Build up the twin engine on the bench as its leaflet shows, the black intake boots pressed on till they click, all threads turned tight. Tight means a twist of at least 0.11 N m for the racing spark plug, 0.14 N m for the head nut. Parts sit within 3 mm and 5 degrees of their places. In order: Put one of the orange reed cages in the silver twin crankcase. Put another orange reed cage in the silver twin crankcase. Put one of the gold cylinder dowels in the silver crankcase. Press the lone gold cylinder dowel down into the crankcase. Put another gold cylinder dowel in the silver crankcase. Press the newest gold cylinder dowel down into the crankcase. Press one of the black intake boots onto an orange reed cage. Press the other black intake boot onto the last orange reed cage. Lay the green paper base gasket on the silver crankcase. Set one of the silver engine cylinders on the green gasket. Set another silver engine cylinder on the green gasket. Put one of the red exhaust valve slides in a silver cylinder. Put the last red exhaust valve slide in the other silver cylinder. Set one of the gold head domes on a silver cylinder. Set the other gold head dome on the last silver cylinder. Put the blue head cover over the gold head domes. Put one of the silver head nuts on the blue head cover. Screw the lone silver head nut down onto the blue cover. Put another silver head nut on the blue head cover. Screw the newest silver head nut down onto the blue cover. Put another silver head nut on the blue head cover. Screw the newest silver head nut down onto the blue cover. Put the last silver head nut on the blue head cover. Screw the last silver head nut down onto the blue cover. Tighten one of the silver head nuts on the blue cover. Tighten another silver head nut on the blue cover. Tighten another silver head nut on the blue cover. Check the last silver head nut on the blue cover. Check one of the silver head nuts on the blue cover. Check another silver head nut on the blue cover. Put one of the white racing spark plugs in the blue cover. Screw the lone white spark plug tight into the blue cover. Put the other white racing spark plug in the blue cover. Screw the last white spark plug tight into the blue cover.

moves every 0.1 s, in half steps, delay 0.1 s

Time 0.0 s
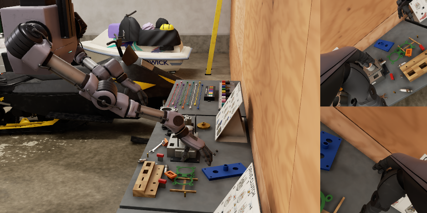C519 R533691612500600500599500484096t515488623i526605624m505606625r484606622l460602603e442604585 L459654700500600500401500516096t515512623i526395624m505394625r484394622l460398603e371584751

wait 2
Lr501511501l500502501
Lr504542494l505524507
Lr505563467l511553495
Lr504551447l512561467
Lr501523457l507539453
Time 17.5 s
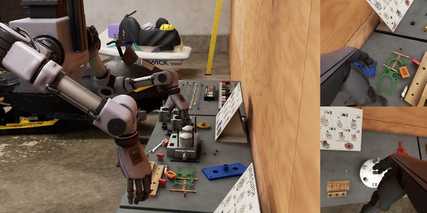C519 R475632474466583544563555445096t515488623i526605624m505606625r484606622l460602603e408534457 L512674669481598504426483565070t515496624i524411626m505410625r489460566l473463560e424631692

L479610439495518482500i500499500r500500501
L479608441495518484500l500500501
L479608441495518486500
L479604441495516486500
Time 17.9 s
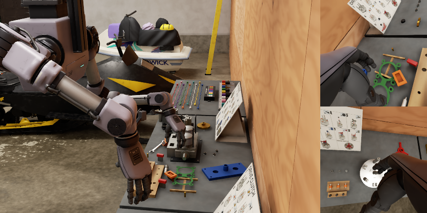C519 R475632474466583544563555445096t515488623i526605624m505606625r484606622l460602603e408534457 L509695658491600502433492574068t515495625i524411626m505411625r489460566l473463559e419638679

L482588451497514488500
L487572463497510492500
L494538480498506496500
hold
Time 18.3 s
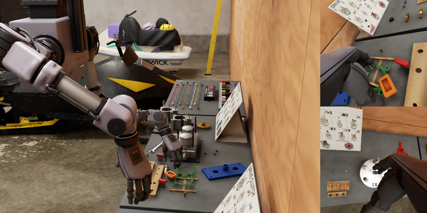C519 R475632474466583544563555445096t515488623i526605624m505606625r484606622l460602603e408534457 L505714647499600500441499581069t515496624i524411626m505411625r489460566l473463559e417642667

L500500500
hold
hold
hold
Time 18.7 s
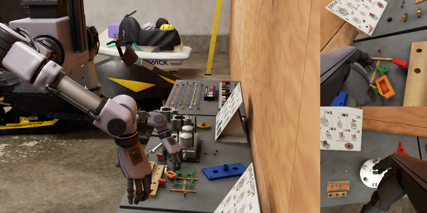C519 R475632474466583544563555445096t515488623i526605624m505606625r484606622l460602603e408534457 L505716646500600500442500581069t515496624i524411626m505411625r489460566l473463559e417642666

hold
hold
L500500502
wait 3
L500514502
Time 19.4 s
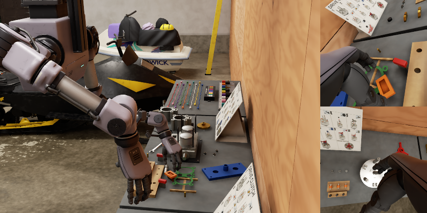C519 R475632474466583544563555445096t515488623i526605624m505606625r484606622l460602603e408534457 L505716647500600500442500581069t515496624i524411626m505411625r489460566l473463559e417642666

L500530502502498500500
L502536500
L502536500t500498500i500501500m500502500
L500534500t500495500i500505500m500505500
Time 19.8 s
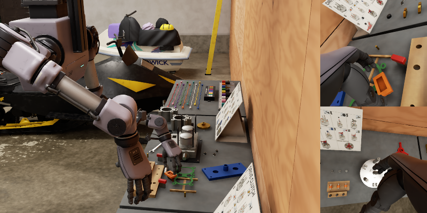C519 R475632474466583544563555445096t515488623i526605624m505606625r484606622l460602603e408534457 L505721647500600500441500581069t515496624i524411626m505411625r489460566l473463559e419642665

L498530500t500491500i499508500m500509500
L500516498t500489500i499510500m500510500
L500506500t500489500i499511500m500511500
Lt500491500i500505500m500505500
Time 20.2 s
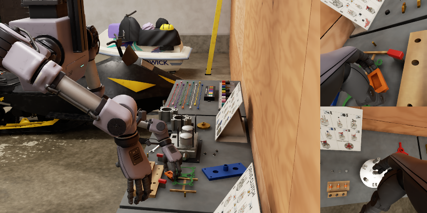C519 R475632474466583544563555445096t515488623i526605624m505606625r484606622l460602603e408534457 L505727647500600500441500581054t515488625i524418626m505419625r489460566l473463559e422642664

Lt500497499i500502499m500502499
Lt501485498i500506499m500506498r500500497l500500498
Lt502475495i499512498m500512496
Lt502471494i499514498m500514496r500500497l500500497
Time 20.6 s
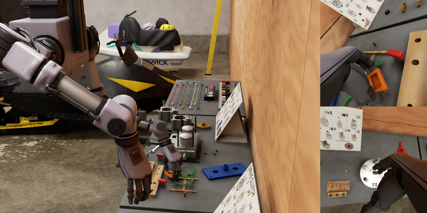C519 R475632474466583544563555445096t515488623i526605624m505606625r484606622l460602603e408534457 L505727647500600500441500581050t515486624i523421625m505421625r489460566l473462559e422642664

Lt502470493i499516497m500516496r500500497
L500496500r500500497l500500498
L500474502r500500497l500500498
L500452506500496500500i499515498r500500497l500500498
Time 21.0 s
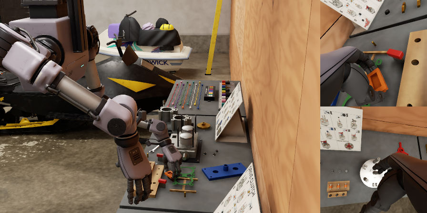C519 R475632474466583544563555445096t515488623i526605624m505606625r484606622l460602603e408534457 L505727647500600500441500581048t514485624i523422625m505422625r489460561l473462556e422642664

L501442516500484500500
L502438530500470500500t503470493r500499497l500499498
L504438546498454500500
L505434560500440500500
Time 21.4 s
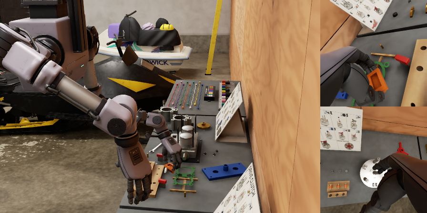C519 R475632474466583544563555445096t515488623i526605624m505606625r484606622l460602603e408534457 L505715650500600501432499574048t514485624i523422625m505422625r489460558l473462554e415642668

L503430568500434500500r500499499l500499498
L504426572500428498500
L504426574500428500500
L506426574500426500500
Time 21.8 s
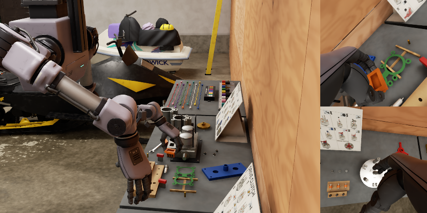C519 R475632474466583544563555445096t515488623i526605624m505606625r484606622l460602603e408534457 L506700664500600500406500535048t514485624i523422625m505422625r488458556l472461552e405639676

L506430576502426500500
L504436578502426500500
L504446584502426500500
L507458586502430500500
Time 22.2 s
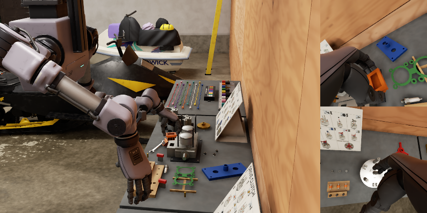C519 R475632474466583544563555445096t515488623i526605624m505606625r484606622l460602603e408534457 L507684682500600500403500475048t514485624i523422625m505422625r488458556l472461551e402635686

L506470584500434500500
L504484576500444502500
L503494562502454502500
L504500550502464502500t504470493r500499499l500499500
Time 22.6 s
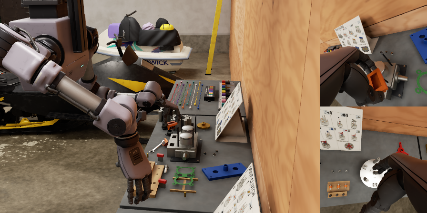C519 R475632474466583544563555445096t515488623i526605624m505606625r484606622l460602603e408534457 L508678697500600499421500439048t514485624i523422625m505422625r488458556l472461551e406632693

L504506548500464502500
L503514560500458500500
L503536564502448500500
L503564560502444502500
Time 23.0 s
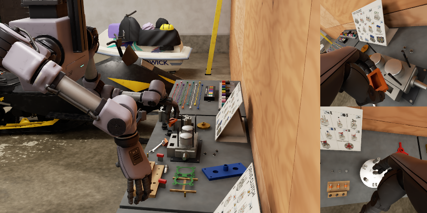C519 R475632474466583544563555445096t515488623i526605624m505606625r484606622l460602603e408534457 L509680709500600499442499419048t515485624i523422625m505422625r488457555l472460551e412631695

L503594538500448500500
L501612518500458500500
L498606502500470500500
L502582498502480500500
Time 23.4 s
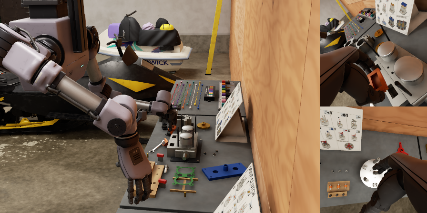C519 R475632474466583544563555445096t515488623i526605624m505606625r484606622l460602603e408534457 L509698718500600499475499403048t516485624i523422625m505422625r488457555l472460551e422635685

L500546498
L500518498
L500502500500500500500
hold
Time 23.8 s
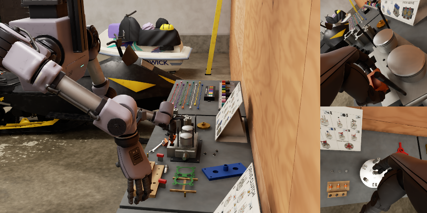C519 R475632474466583544563555445096t515488623i526605624m505606625r484606622l460602603e408534457 L509709718500600500484500401048t516485624i523422625m505422625r488457555l472460551e427637679

hold
hold
L498502502494502500500
L498506506486502501500
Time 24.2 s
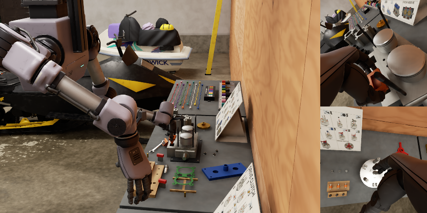C519 R475632474466583544563555445096t515488623i526605624m505606625r484606622l460602603e408534457 L509709718500600500484500401048t516485624i523422625m505422625r488457555l472460551e428637679

L499508508482502503500
L498506504484502503500
L500508502490502501500
L500510500
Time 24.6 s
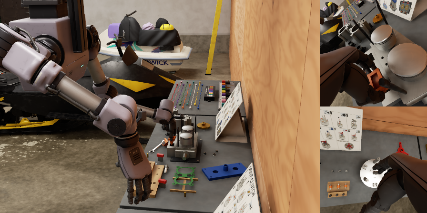C519 R475632474466583544563555445096t515488623i526605624m505606625r484606622l460602603e408534457 L509710718498599489483489402048t516485624i523422625m505422625r488457555l472460551e428636682

L500506502
L500502504
L501500508
L502500506
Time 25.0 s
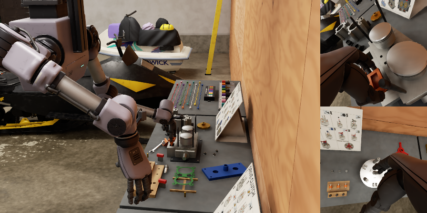C519 R475632474466583544563555445096t515488623i526605624m505606625r484606622l460602603e408534457 L509712719498599487482487402048t516485624i523422625m505422625r488457555l472460551e429636683

L500502500508500499500
L500502496516500499500
L497504492520500496500
L499504492518500497500
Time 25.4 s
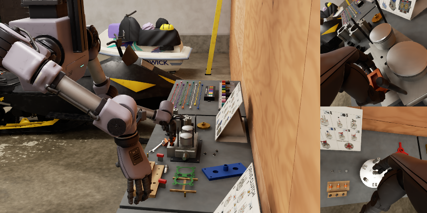C519 R475632474466583544563555445096t515488623i526605624m505606625r484606622l460602603e408534457 L509712719498600492482492402048t516486624i523423625m505423625r488457555l472460551e429636681

L498506494512500497500
L500506496t502470493m500514496
L498506498
hold
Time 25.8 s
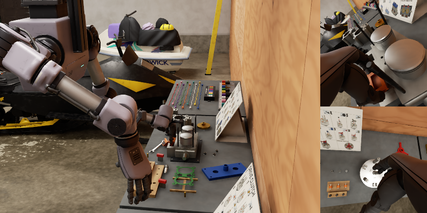C519 R475632474466583544563555445096t515488623i526605624m505606625r484606622l460602603e408534457 L509713718500600501482501402048t516486624i523423625m505423625r488457555l472460551e428638677

hold
hold
L502508500
L500516500t501477496i499511499m500511498
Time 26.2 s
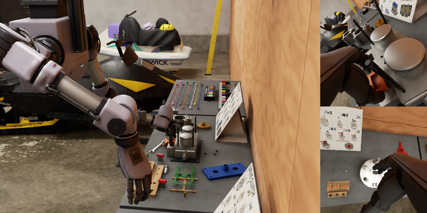C519 R475632474466583544563555445096t515488623i526605624m505606625r484606622l460602603e408534457 L509714718500600501482501402048t515486624i523423625m505423625r488457555l472460551e428638677

L500520498t500492499i500504499m500504499
L498520500t500501500i500499500m500500499
L500512500m500500499
Lt500501500m500499500
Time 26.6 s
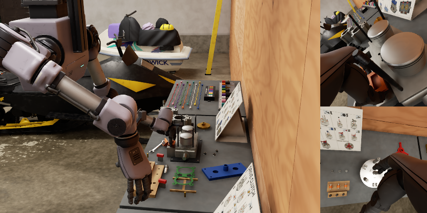C519 R475632474466583544563555445096t515488623i526605624m505606625r484606622l460602603e408534457 L509718718500600501482501402052t515488624i523421626m505421625r488457555l472460551e430638675

Li500499500
Lt500502500i500497500m500497500
Lt500506500i501493500m500493500r500501503l500501502
Lt500505500r500501505l500502505
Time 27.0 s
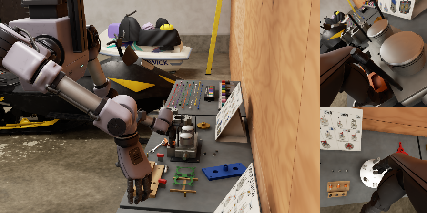C519 R475632474466583544563555445096t515488623i526605624m505606625r484606622l460602603e408534457 L509718718500600501482501402055t515489624i524419626m505419625r488457555l472460551e430638675

Lt500502500i500497500m500497500r500501506l501502506
L500498500r500501505l500501505
L500484500r500501505l500501503
L500468502500498500500t500499500m500501500r500501505l500500502
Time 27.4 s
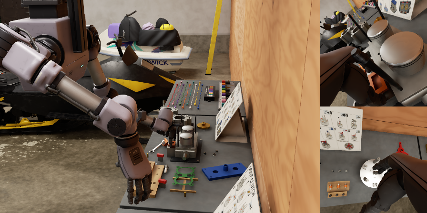C519 R475632474466583544563555445096t515488623i526605624m505606625r484606622l460602603e408534457 L509717717501600501482501402063t515492624i524414626m505414625r489459563l473462558e429638676

L500454502500492498500t500496500i500501500m500502500r500501503
L500450500498488498500t500491500i500503500m500504500r500500499l500500499
L500460500498486496500t500499500i500500499m500501500r500501500l500500501
L498474500498486496500t500503500m500499500r500500501
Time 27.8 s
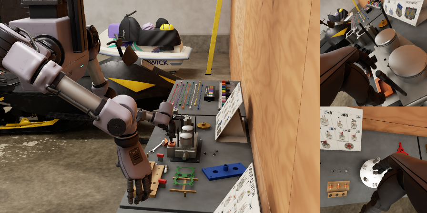C519 R475632474466583544563555445096t515488623i526605624m505606625r484606622l460602603e408534457 L509708718502600500488500401055t515487624i524416626m505417625r489460565l473462558e427638678

L498488500500492498500i500499500l500500501
hold
hold
hold
hold
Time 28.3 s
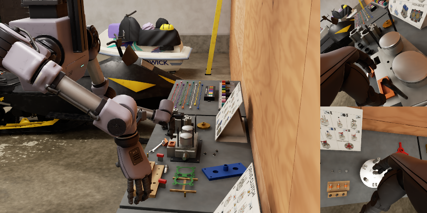C519 R475632474466583544563555445096t515488623i526605624m505606625r484606622l460602603e408534457 L509705718504600500493500400061t515491624i524415625m505416625r489460566l473462560e426637679

Lt500502500i500497500m500505499
Lt500509501i501490501m500521490
Lt500516500i501487501m500534472
Lt500517499i501484499m500533457
Lt500512497m500520465
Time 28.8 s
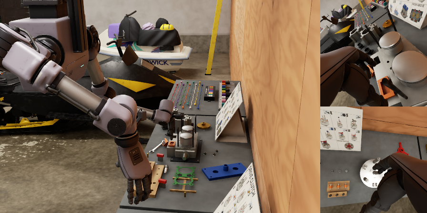C519 R475632474466583544563555445096t515488623i526605624m505606625r484606622l460602603e408534457 L509705718504600500493500400065t515504625i525403626m505444606r489460566l473462560e426637679

Lt500506498m500507481
Lm500502493
Lm500500495
Lm500500496
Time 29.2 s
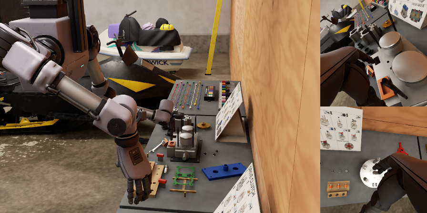C519 R475632474466583544563555445096t515488623i526605624m505606625r484606622l460602603e408534457 L509705718504600500493500400071t515512623i526395625m505457578r489460566l473462560e426637679

hold
B500504500
B500515500
B500531499
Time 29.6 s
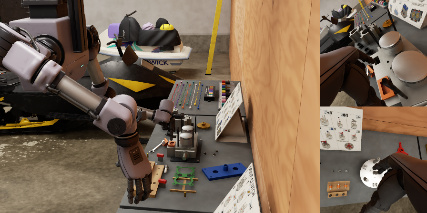C519 R475632475466583544563555445096t515488623i526605624m505606625r484606622l460602603e408534458 L509706718504600500493500400071t515512623i526395625m505457575r489460566l473462560e426637680

B500544499
B499549499
B499544499
B500531499
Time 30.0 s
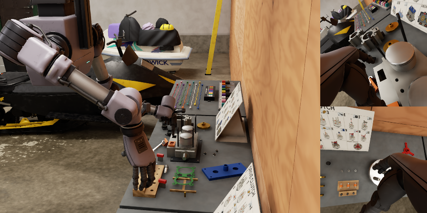C519 R477632493466583544563555445096t515488623i526605624m505606625r484606622l460602603e410534474 L512705737504600500493501400071t515512623i526395625m505457575r489460566l473462560e429637696

B500514500
hold
hold
hold
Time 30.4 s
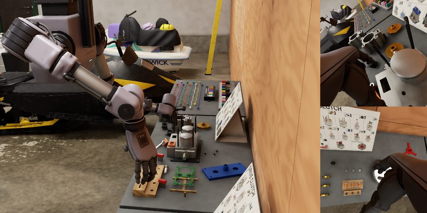C519 R478632499466583544563555445096t515488623i526605624m505606625r484606622l460602603e411534482 L513706742503600500493500400071t515512623i526395625m505457575r489460566l473462560e430637704

hold
hold
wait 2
L498502500500498500500t500498501
L492508503500490496500t500490502i499503501
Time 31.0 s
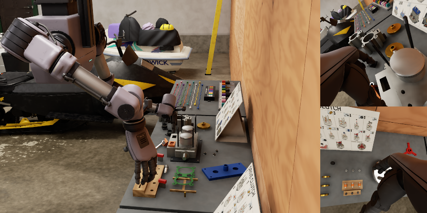C519 R478632499466583544563555445096t515488623i526605624m505606625r484606622l460602603e411534482 L513706742504600500494500400071t515512623i526395625m505457575r489460566l473462560e430637704

L482516505499480492500t500487502i499507501
L469526510499466488500t500486501i499510501
L459534513499456486500t500490500i499510500
L457538513501452484500t500492499i499510499
